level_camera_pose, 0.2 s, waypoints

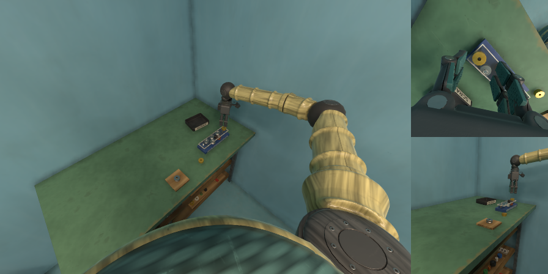R 125 717 815, 0 100 0, -27 0 -96, 56. Base. Camera 845, 0 73 68, 100 0 0
R531679454500600500473500404056 B500500500

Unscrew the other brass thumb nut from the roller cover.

R532690454500600500474500403056
